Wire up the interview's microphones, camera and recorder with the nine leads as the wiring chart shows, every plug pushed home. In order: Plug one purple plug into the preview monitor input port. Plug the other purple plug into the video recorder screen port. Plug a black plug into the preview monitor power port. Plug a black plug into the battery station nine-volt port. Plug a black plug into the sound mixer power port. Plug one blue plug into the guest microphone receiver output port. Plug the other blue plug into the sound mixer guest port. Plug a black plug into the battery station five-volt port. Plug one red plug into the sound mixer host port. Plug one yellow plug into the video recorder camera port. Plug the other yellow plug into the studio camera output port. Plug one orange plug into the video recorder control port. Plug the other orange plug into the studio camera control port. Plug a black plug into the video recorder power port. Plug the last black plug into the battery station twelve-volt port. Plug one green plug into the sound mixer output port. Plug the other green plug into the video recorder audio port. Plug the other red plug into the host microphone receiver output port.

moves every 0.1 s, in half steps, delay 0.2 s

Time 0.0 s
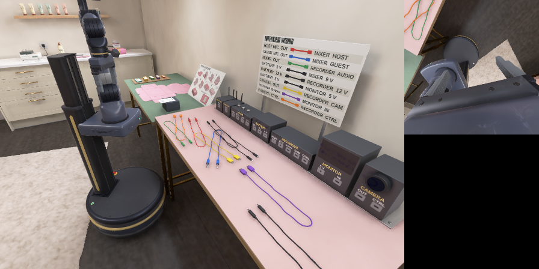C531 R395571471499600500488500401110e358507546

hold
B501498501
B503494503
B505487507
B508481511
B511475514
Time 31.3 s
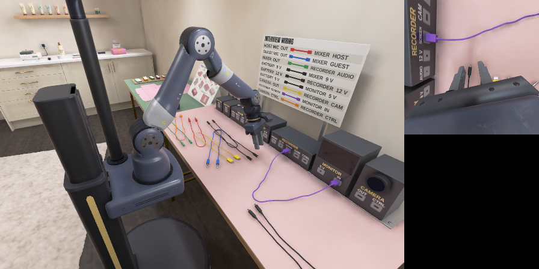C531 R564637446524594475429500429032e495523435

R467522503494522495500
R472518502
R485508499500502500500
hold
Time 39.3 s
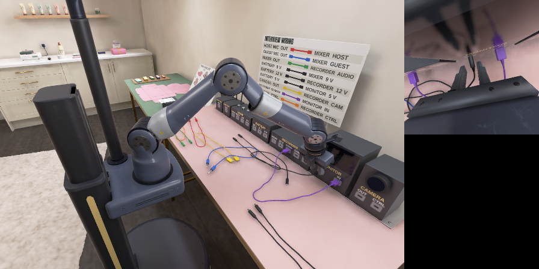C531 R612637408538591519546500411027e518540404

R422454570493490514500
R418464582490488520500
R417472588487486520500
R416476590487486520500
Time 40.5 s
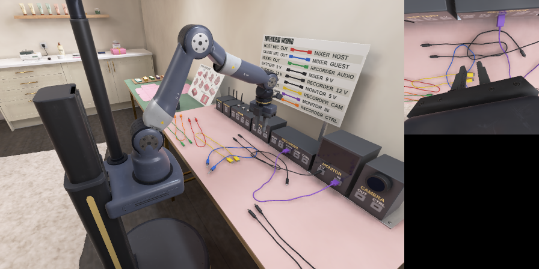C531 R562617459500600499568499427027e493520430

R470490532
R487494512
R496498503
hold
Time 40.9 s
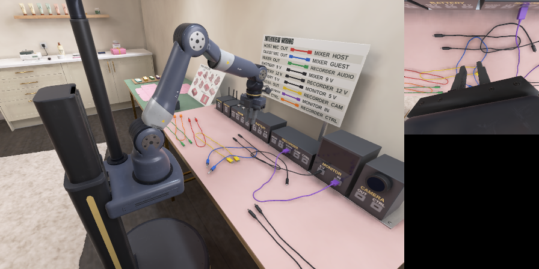C531 R555614467497600496570499428027e490520433

hold
R499510511503492499500
R499522524505482496500
R498528530509468491500
R499528533514456489500
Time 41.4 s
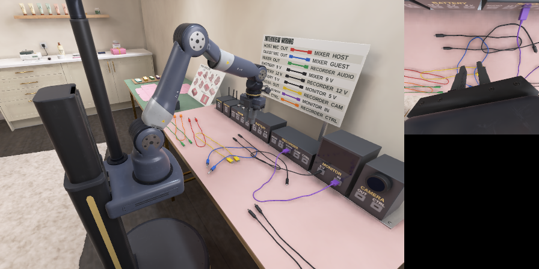C531 R555616469497600497573500431027e491521435

R500528536518450491500
R498532539518448491500
R497534541520446492500
R497532541522444493500
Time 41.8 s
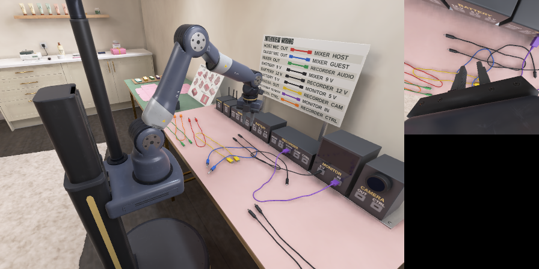C531 R556623477503600508591500459027e491521436

R498532539522444496500
R495532540523444498500
R492534541521444502500
R492532538521444504500
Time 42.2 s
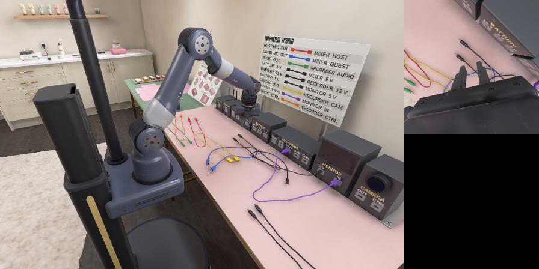C531 R555631486500597524600500500027e497525438

R491530536520448506500
R492528534518456505500
R493528532512472504500
R494526529
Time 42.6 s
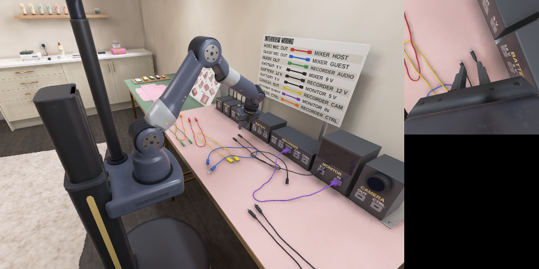C531 R553638495484592536592501539027e505533442

R496516516
R498504504501500498500
hold
hold
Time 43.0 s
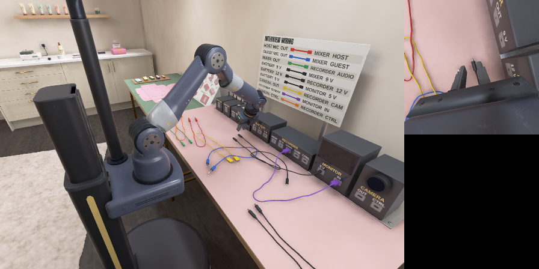C531 R553642500480591537589500546027e507537445

R501516498500498500500
R503534499
R503542499500498500500
R501536498
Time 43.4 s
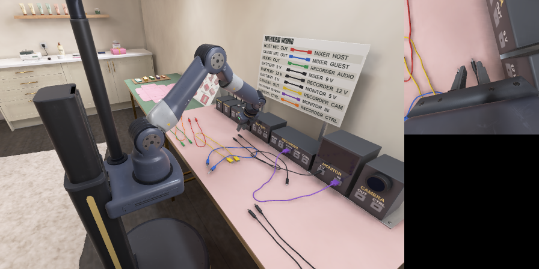C531 R553645500480591537588500547027e509539446

R499528497
R499518497
R499508497
R498504499
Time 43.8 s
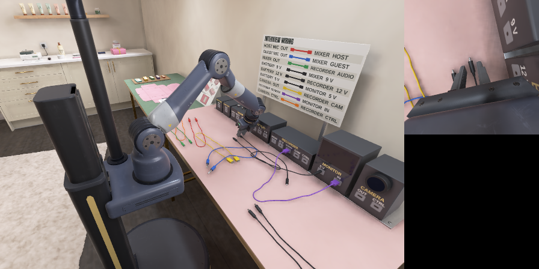C531 R553652500480591537588500548027e511543447

R498502499
hold
hold
R498498499500500500473
R498496499
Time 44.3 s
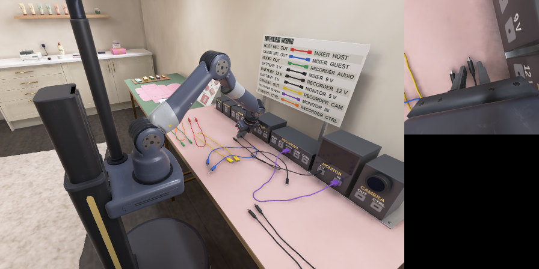C531 R553653500480591537588500548027e511543447

hold
hold
hold
hold
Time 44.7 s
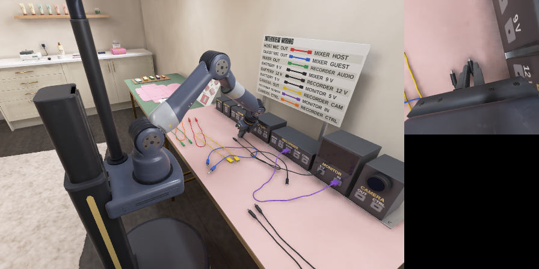C531 R553653500480591537588500548010e511543447

R499478497
R500458496500502500500
R503446490495516497500
R504450484490532497500
R506456480487544495500
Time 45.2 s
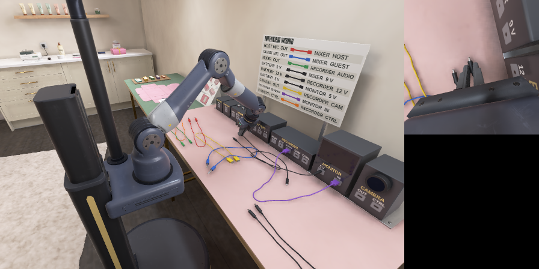C531 R554648500481591537589500546010e508538446

R508466475484554496500
R507472470484556496500
R507476465487558500500
R506482462490558502500
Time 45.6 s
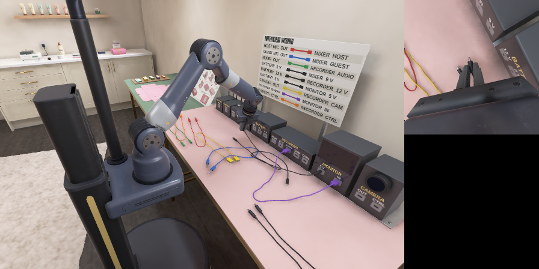C531 R555639495496595531599500512010e500530443

R507488461493558501500
R508492459498560499500
R509496460503560499500
R513498462506558496500
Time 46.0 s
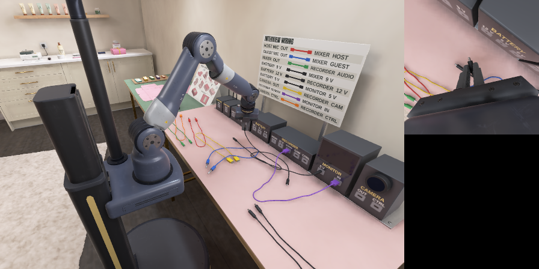C531 R557636487508597524595500469010e496525439

R516502463507558495500
R524506467509558491500
R530512473510556489500
R539518486509546491500
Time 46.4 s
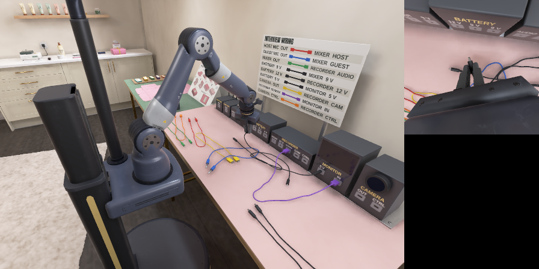C531 R560636479521595522572500431010e494523436

R545524496507536490500
R543524504504520493500
R533520510501508498500
R519510507
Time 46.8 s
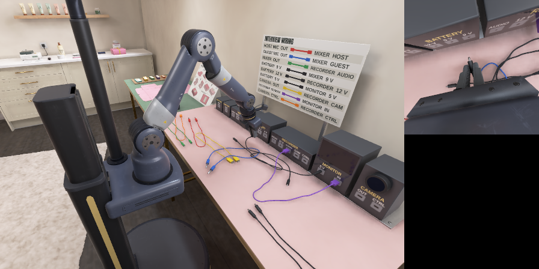C531 R569641477535592519547500412010e498527438

hold
R499498497
hold
hold
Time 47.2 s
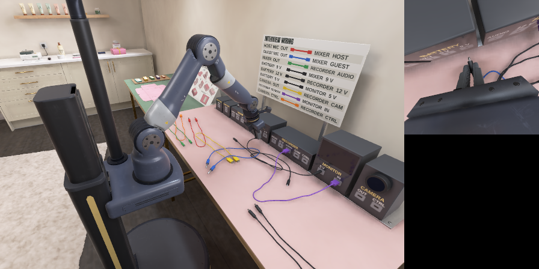C531 R573643478535592518546500411010e500529440

hold
R506498501
R513498505
R517498506
R517498506
R517498506
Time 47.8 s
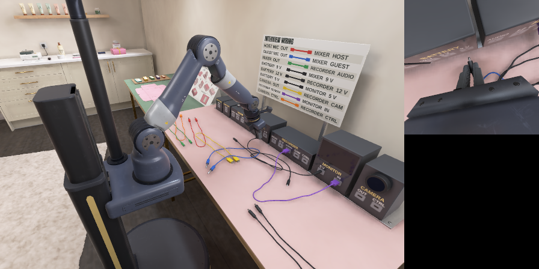C531 R575643479535592518546500411010e502530440

R516498508
R516498508
R516498508
R514498507
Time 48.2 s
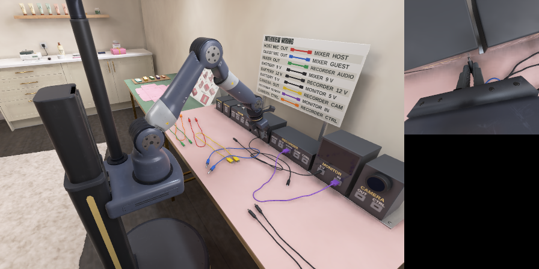C531 R578643481535592518546500411010e504532441

R514500507
hold
hold
R500498500
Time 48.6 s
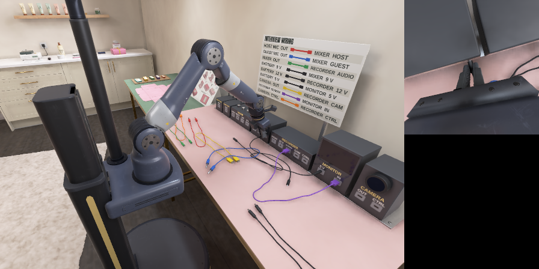C531 R580643482534592518546500411010e505533441

R495498497
hold
R495498497
hold
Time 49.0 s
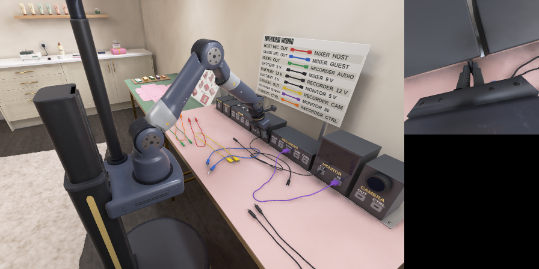C531 R580643482535592518546500411010e504532441

hold
R495498497500500500517
hold
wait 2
R496492495
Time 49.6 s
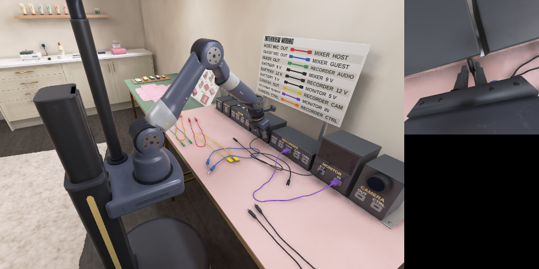C531 R579643482535592518546500411027e504532441

R490482493
R478464491500498500500
R463448490
R453448492498486504500
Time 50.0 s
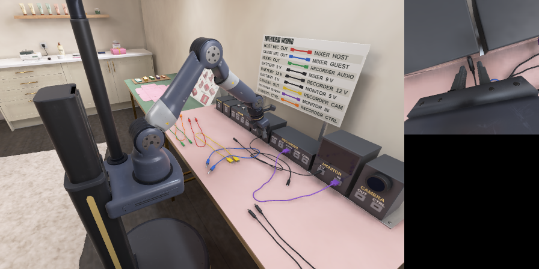C531 R578640481535592518546500411027e501529440

R453464496493462510500
R459482501489446512500
R461490505489442512500
R461496507491440509500
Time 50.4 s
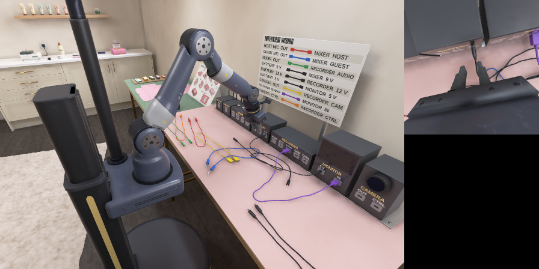C531 R568631480528594521562499421027e495523436

R462500508492440507500
R465504511494438504500
R469512513497438501500
R472516515503440499500
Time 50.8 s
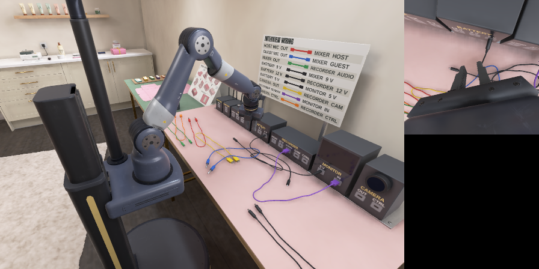C531 R560631482511597523590500456027e495523436

R473518513509440500500
R472520510513440500500
R472520510515440501500
R472520510515442501500
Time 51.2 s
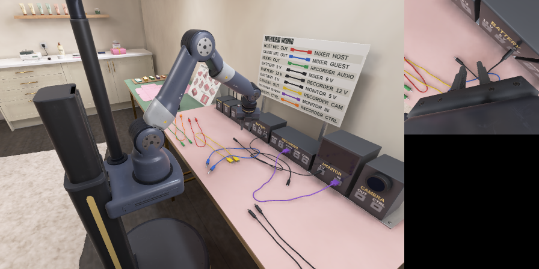C531 R554635485500596529600500500027e498526437

R475518510514450503500
R471520508513462505500
R471522508507478504500
R477518506504490502500
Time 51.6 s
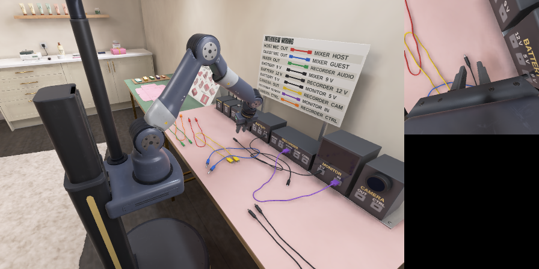C531 R549639488484592536592500540027e502529438

hold
hold
hold
hold
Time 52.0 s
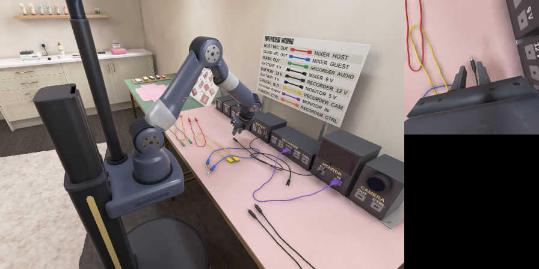C531 R545642489481591538589500546027e503530439

R498518499500502500500
R497536501500504500500
R497542501
R500536500
R501528498
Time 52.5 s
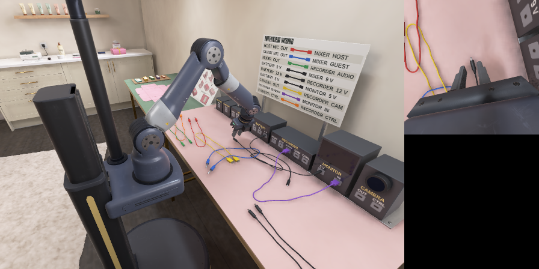C531 R545647489481591538590500545027e505533441

R501518498
R498510499
R498504499
hold
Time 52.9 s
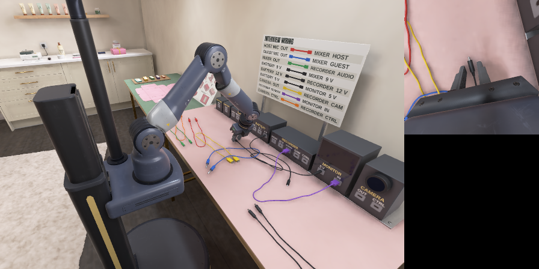C531 R545653489481591538590500544027e508536442

hold
R498498499500500500473
hold
R499496497
hold
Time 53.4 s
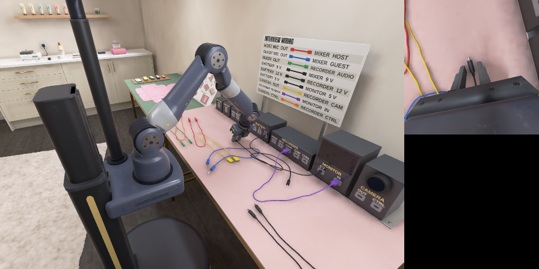C531 R545653489481591538590500544019e508536442

hold
hold
R497476501
R499452502500504500500
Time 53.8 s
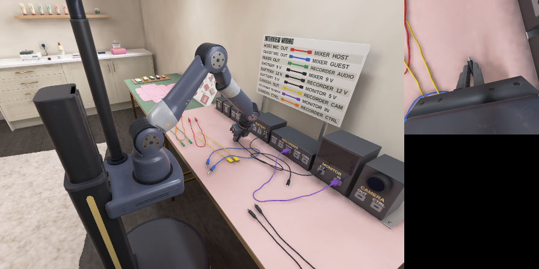C531 R545653489481591538590500544010e508536442

R500444504495520497500
R499452506487540495500
R497456510482554495500
R498462513482560495500
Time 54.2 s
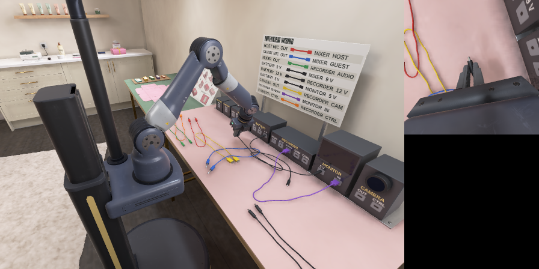C531 R545643490488593536595500530010e500529440

R497470519485562499500
R494476526488562501500
R491484531493564501500
R492492534497566501500
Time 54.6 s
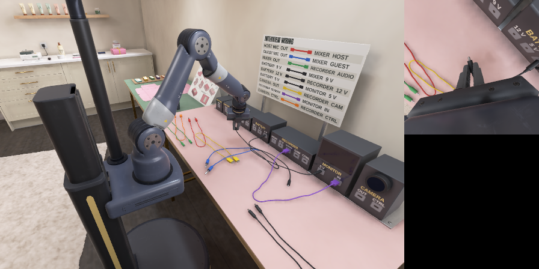C531 R544637494504597526599500485010e491524442

R496500534504566500500
R501504537509564496500
R511508535511564492500
R519510532512562490500
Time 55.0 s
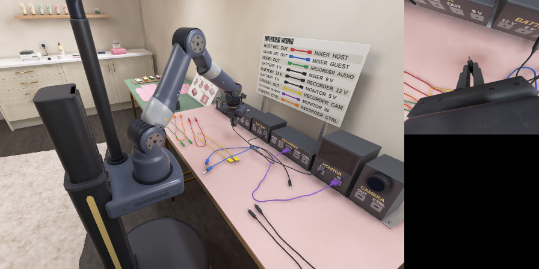C531 R544636502517596522580499440010e488524447

R527514530513556488500
R535520529510546489500
R536524525505528494500
R532522521
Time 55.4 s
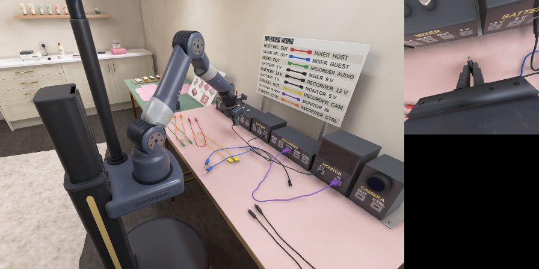C531 R550640509533592519550500413010e488528454

R520512510
hold
hold
hold
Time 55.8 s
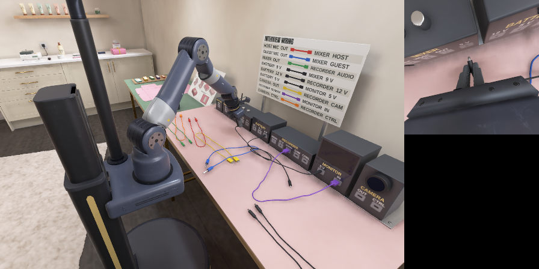C531 R555643513535592518546500411010e491532457

R508496502
R516496504
R520496506
R519498507
